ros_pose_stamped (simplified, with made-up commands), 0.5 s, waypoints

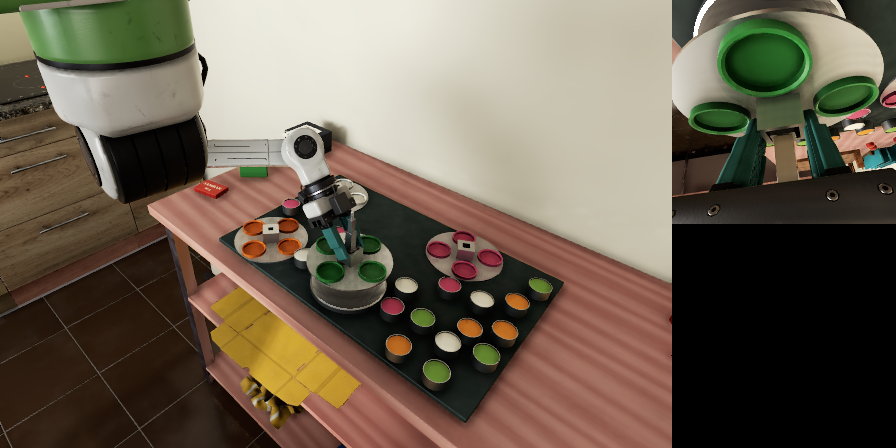R 682 0 117, 3 -60 -80, 100 4 0, 38. Base. Camera 165 -450 684, 58 55 -59, 70 -71 2
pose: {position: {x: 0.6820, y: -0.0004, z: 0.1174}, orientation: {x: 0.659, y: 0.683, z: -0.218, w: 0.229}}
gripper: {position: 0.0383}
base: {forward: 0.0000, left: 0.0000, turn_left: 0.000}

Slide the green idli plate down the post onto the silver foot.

pose: {position: {x: 0.6814, y: -0.0003, z: 0.1116}, orientation: {x: 0.659, y: 0.683, z: -0.218, w: 0.229}}
gripper: {position: 0.0000}
base: {forward: 0.0000, left: 0.0001, turn_left: 0.000}
